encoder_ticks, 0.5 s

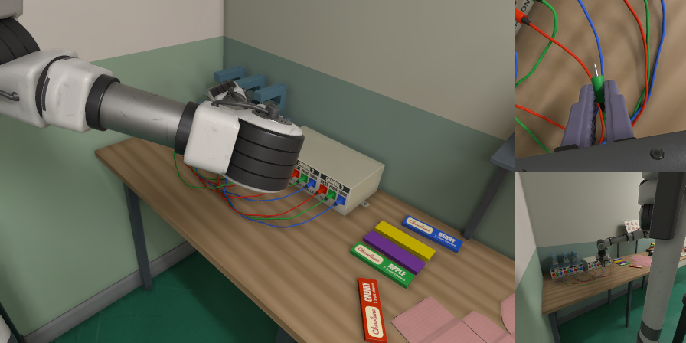R joints 60 81 -109 117 52 -83 109, 702 -53 86, 25 -24 -94, -70 -72 0, 10. Torso joints 678. Base. Camera 152 -550 631, 61 55 -58, 70 -71 6
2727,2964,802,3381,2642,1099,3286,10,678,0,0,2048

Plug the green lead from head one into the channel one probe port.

2686,2991,800,3315,2665,1228,3040,0,676,0,0,2048
